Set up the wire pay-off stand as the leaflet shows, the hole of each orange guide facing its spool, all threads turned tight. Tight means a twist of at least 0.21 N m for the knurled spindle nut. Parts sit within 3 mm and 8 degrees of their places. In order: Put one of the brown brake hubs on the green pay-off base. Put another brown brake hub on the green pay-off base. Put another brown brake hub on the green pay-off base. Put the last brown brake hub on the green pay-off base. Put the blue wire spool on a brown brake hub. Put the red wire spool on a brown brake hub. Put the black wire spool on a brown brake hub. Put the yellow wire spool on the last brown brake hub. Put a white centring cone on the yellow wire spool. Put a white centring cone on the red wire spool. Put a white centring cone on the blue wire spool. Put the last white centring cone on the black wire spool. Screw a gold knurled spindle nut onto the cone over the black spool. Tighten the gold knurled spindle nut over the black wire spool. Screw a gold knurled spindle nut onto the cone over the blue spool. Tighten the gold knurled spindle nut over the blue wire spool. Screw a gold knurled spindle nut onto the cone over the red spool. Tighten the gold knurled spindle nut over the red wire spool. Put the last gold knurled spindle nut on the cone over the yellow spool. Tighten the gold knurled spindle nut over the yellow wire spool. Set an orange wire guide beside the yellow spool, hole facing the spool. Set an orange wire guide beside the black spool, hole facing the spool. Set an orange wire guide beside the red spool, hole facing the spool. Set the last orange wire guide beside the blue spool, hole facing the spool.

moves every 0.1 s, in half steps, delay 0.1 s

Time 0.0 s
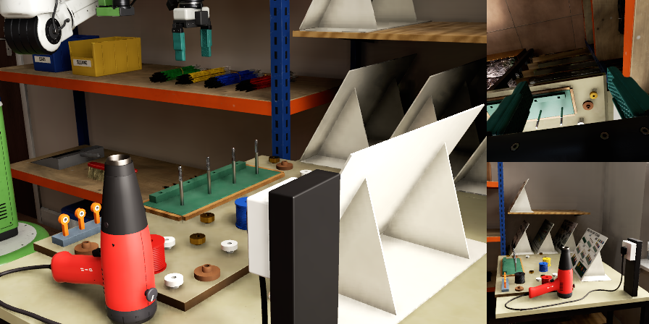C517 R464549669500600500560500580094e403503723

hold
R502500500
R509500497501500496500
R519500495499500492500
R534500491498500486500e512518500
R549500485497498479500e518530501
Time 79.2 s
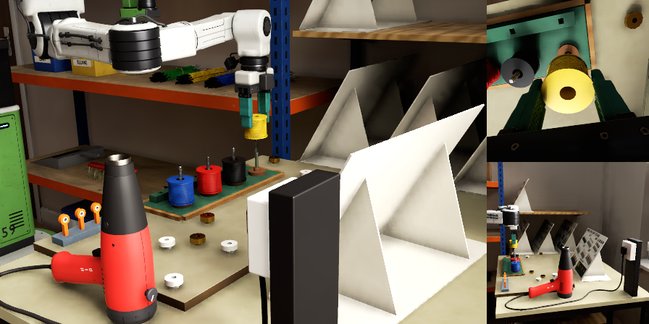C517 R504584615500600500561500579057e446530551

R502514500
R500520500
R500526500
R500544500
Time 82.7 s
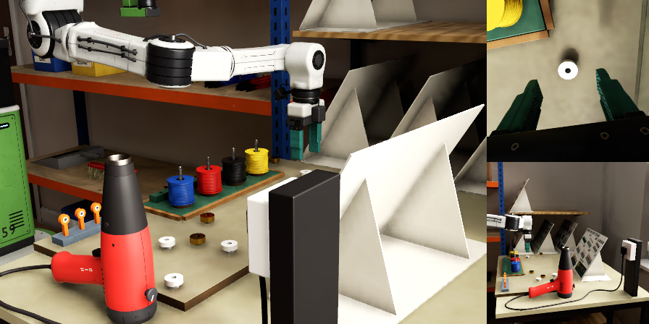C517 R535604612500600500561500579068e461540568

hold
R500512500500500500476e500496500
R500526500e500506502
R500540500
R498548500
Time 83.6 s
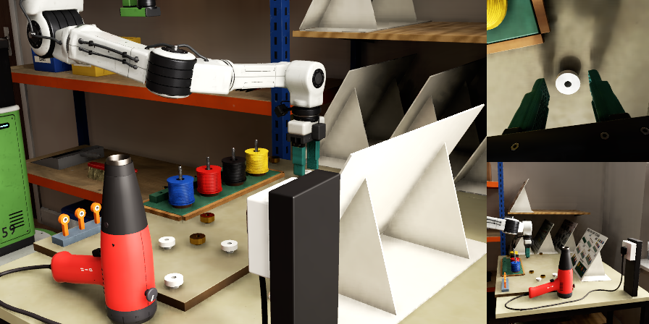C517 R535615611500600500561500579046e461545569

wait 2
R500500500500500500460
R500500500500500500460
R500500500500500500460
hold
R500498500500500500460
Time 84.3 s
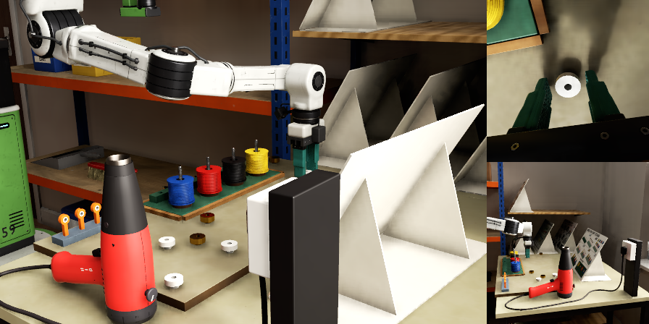C517 R535616611500600500561500579041e461546569

hold
hold
hold
R498490500
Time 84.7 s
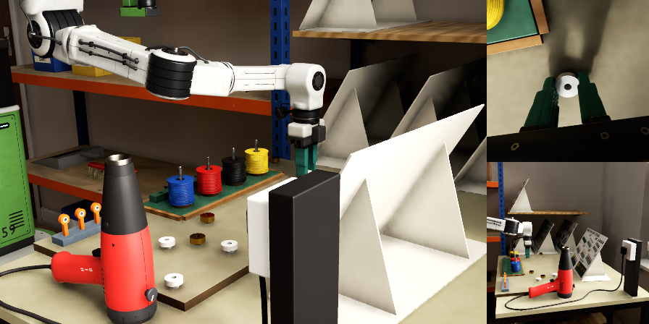C517 R535616611500600500561500579027e461546569

R498472500
R498446500e503466492
R498422502e500450488
R488406502
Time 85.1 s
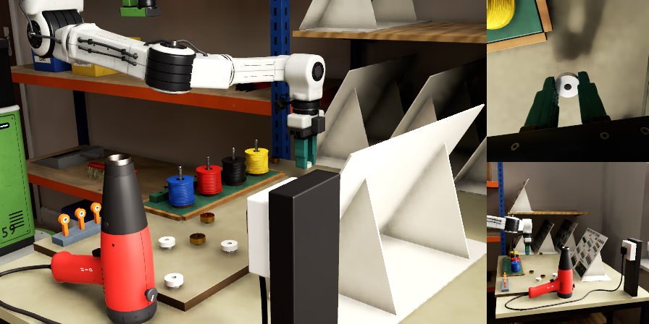C517 R535608611500600500561500579027e461542568

R469404503
R445420506
R418448508e461476452
R405474510e457484451
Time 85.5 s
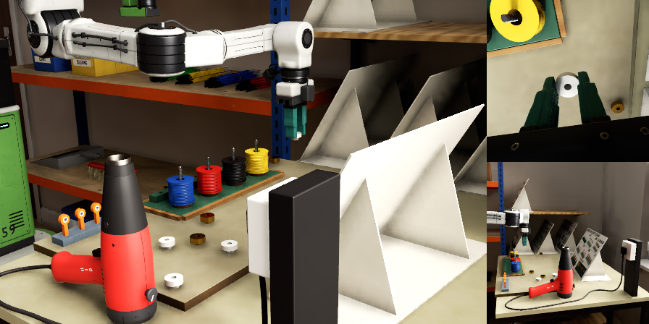C517 R526590612501600500561500579027e458533562

R401492511
R416502509500500502500
R436506507
R461506504
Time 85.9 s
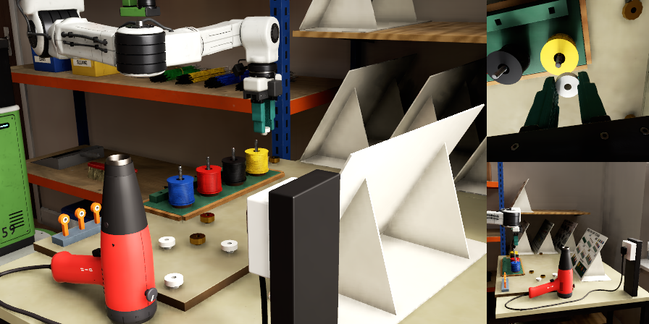C517 R508588615501600500561500579027e449532553

hold
hold
R500500502
hold
hold
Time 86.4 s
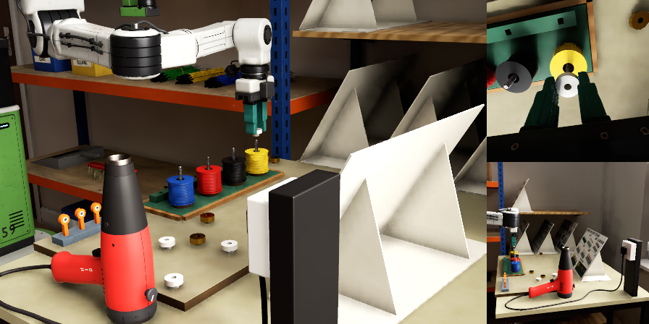C517 R505589615500600500561500579027e446532551

hold
R500508500
R500518500
R500522500
R500522500
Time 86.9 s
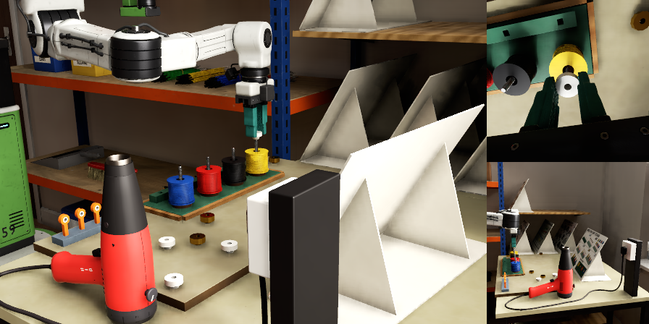C517 R505592615500600500561500579027e446534551

R500530500
R500540500e496520499
R500536500e500514502
R500524500
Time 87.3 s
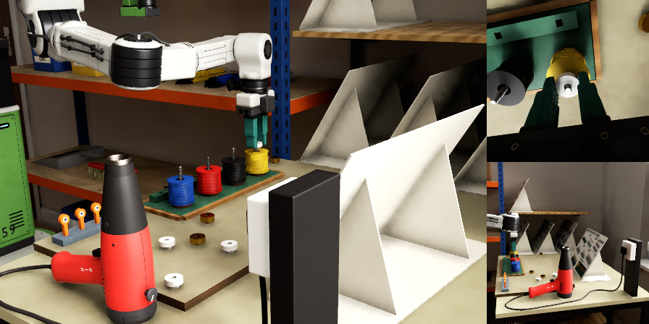C517 R505599615500600500561500579027e446538552

R500512500
hold
hold
R500502500500500500511
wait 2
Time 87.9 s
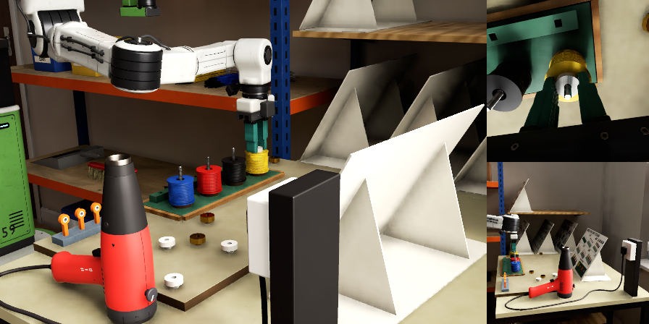C517 R505601615500600500561500579027e446539552

hold
R498498500
hold
R500488500
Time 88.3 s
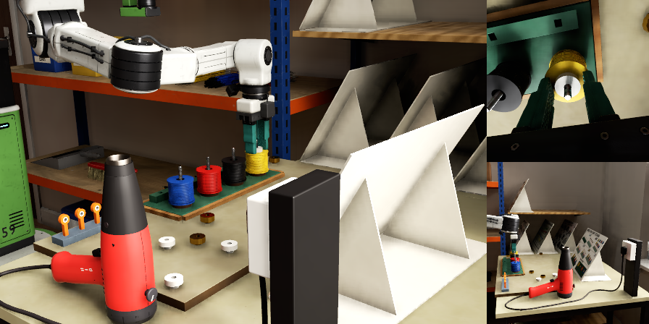C517 R505601615500600500561500579038e446539552

R500468500
R498448490
R495436467
R493444438e464464468
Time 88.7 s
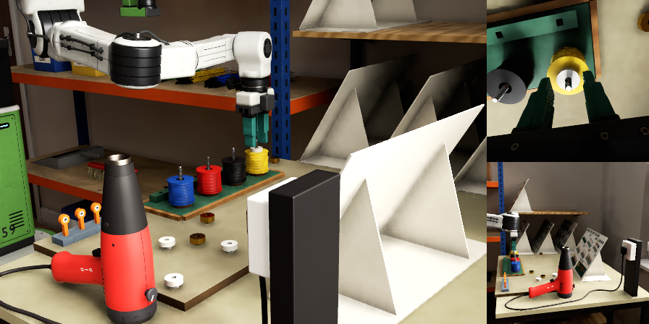C517 R504595614500600500561500579038e446536551

R489468411e447474460
R486488393e432488453
R485498386e430498457
R485500384e429498461
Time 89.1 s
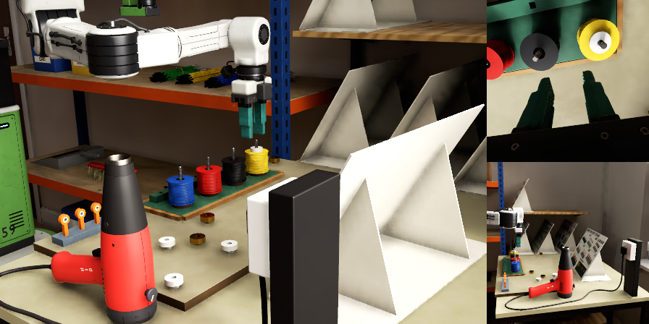C517 R502588597500600500561500579038e435531543

R485498384
R485500384
R487498387
R487500387e450498482
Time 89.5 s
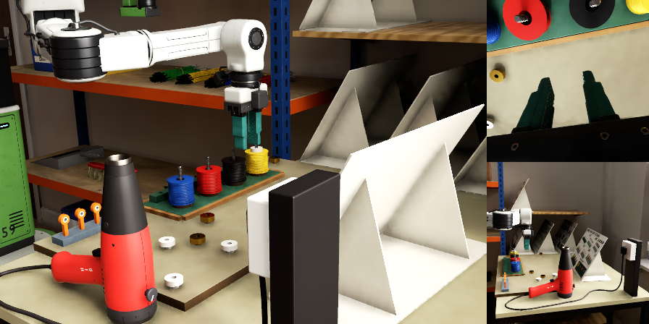C517 R499588573500600500561500579038e421531536

R485500384e456494485
R485500384e461496488
R485500386e465496489
R485498386e475492492
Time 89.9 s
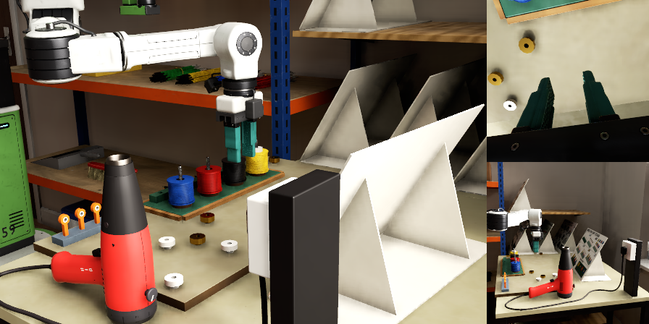C517 R496588548500600501561500579038e411530533

R485498386
R487502387
R487520389
R487538399e500514502
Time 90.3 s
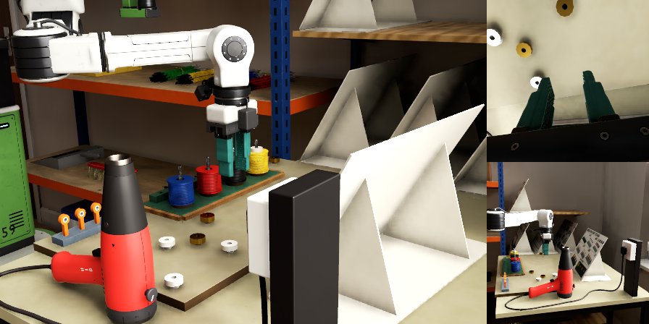C517 R493588524500600501561500579038e407530531

R488560417
R495566443
R498562473
R501540492
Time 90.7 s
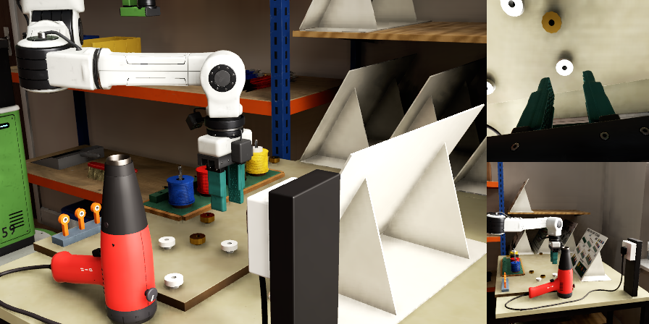C517 R490599506500600501561499579038e408535532

hold
hold
hold
R500512500500500500506
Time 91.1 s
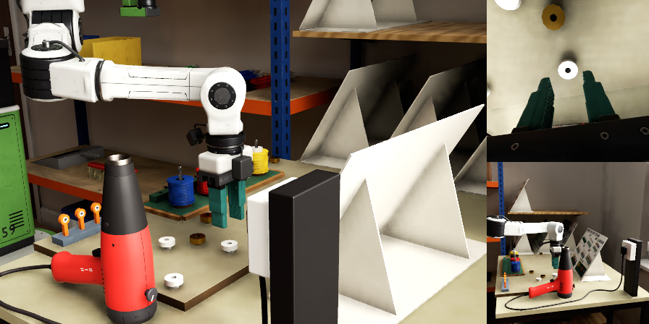C517 R490604505500600500561500579038e409538533

R500528500
R500542502
R498546502e499520504
R498542500e499516504
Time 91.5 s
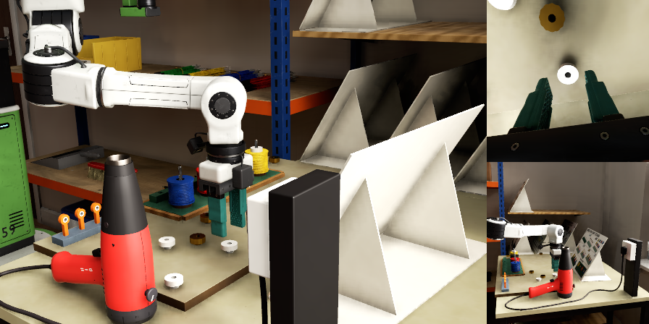C517 R490609505500600500561500579044e409541533

R500532500
R502516500
hold
hold
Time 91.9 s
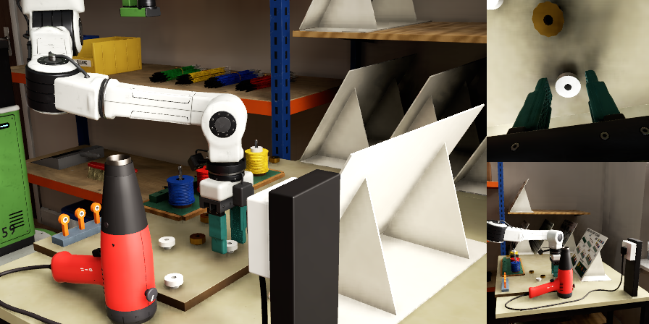C517 R490616505500600500561500579044e410544534

hold
R500498502498500500460
R500498502498500500460
R498500500500500500460
R498500498500500500460
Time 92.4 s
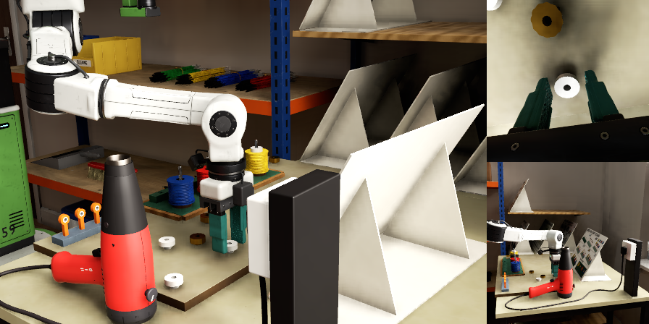C517 R490616506500600500561500579038e410544534

R500500500500500500466
hold
R500488502
R500468502
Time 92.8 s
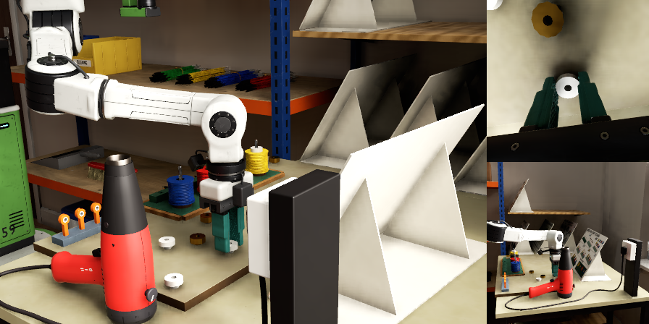C517 R490616506500600500561500579028e410544534

R497442510
R494420523e477454488
R491412543
R488418565
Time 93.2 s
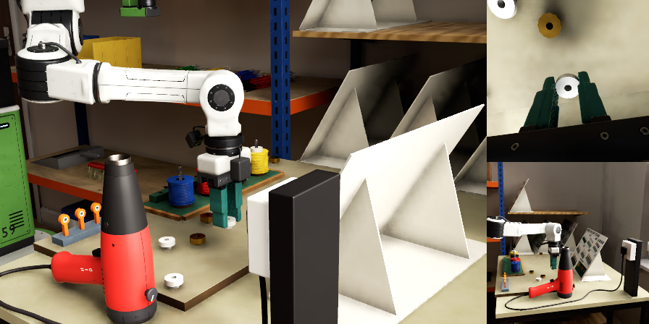C517 R489603509500600499561501579028e407539532

R483434584502500500500
R481450598
R480466604e479480495
R480482608
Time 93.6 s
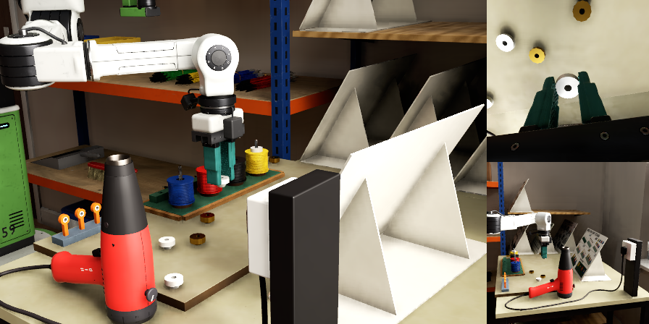C517 R486590527500600499561500579028e400533530

R479492612
R479496612
R479500612
R479500612
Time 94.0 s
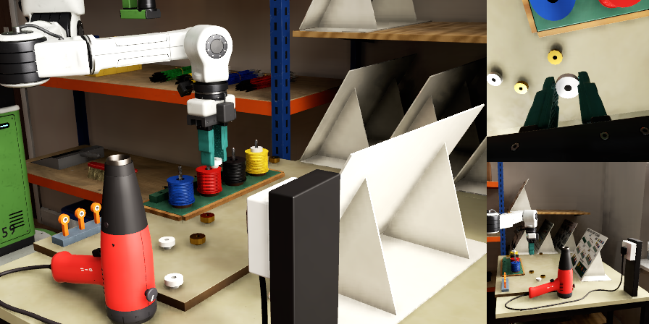C517 R482588550500600499561500579028e398531530

R481502610e520498503
R482502606
R484504591
R486506567
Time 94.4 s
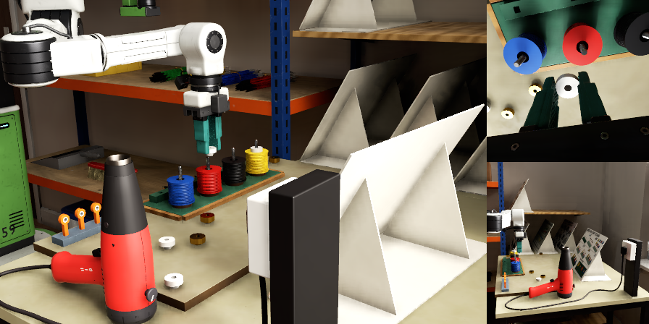C517 R478588573500600499561500579028e402532531

R492504541
hold
R499500504
hold
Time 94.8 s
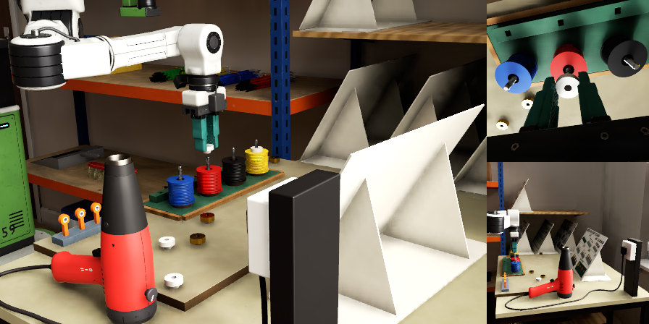C517 R477589580500600500561500579028e405533531

hold
R500508500
R502516500
R502520500
R500522500
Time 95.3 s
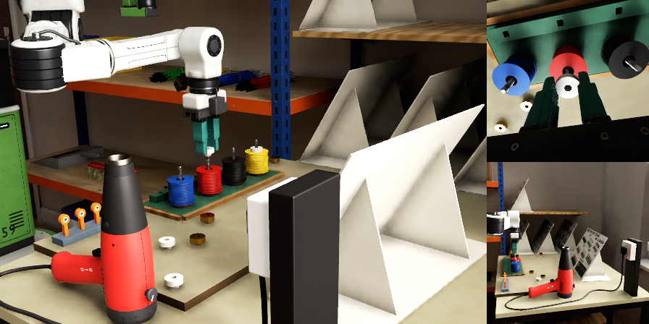C517 R477592580500600500561500579028e405534531

R498532500
R500540500
R500536500
R500524500
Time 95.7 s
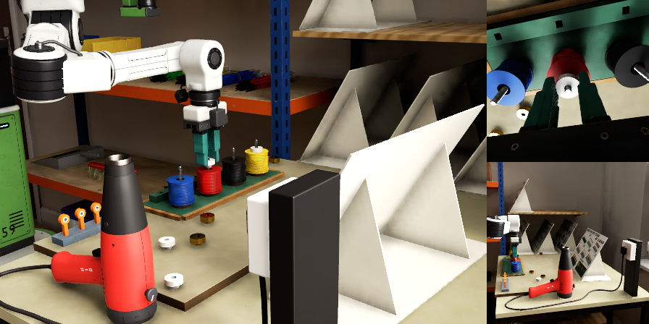C517 R477599580500600500561500579028e405539532

R500510500
hold
hold
R500500500500500500511
hold
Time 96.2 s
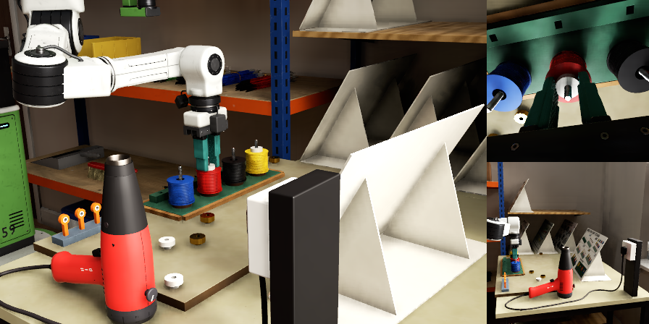C517 R477601580500600500561500579027e405541532

hold
hold
hold
hold
R498488500
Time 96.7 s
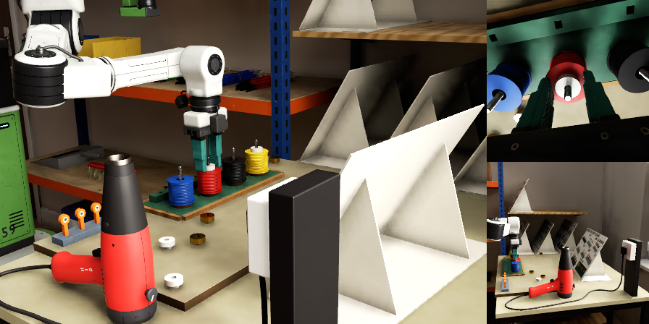C517 R477601580500600500561500579038e405541532

R498470498
R496446485e489462492
R493426467e479448491
R487426441e461450490
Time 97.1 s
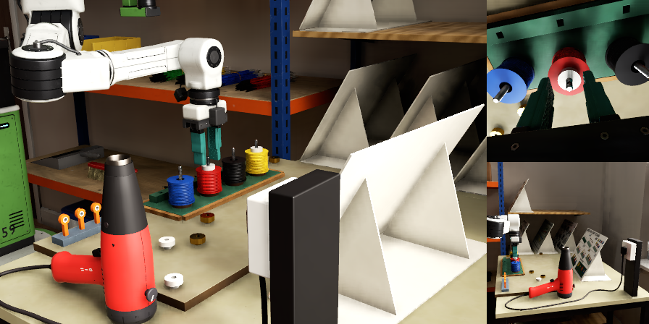C517 R476595578500600500561500579038e404537531

R480446416e441462489
R477470399
R476486393
R476494389
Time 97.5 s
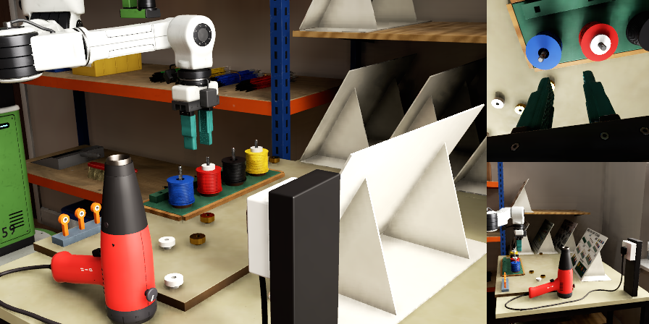C517 R473584562500600500561500579038e393529529

R474504389e447500500
R476508391e453500501
R476514391e463506503
R476526393e473510502
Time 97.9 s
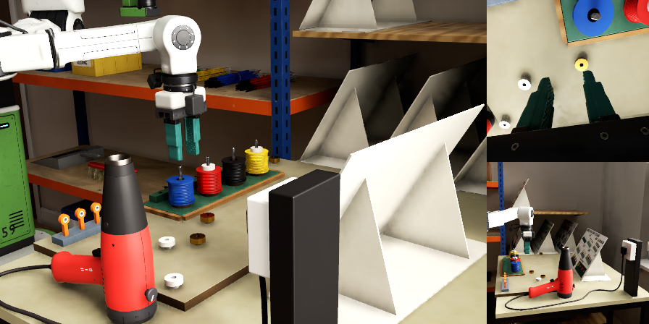C517 R467583539500600500561499579038e382529529

R477534397
R481552412
R484566429
R489572452
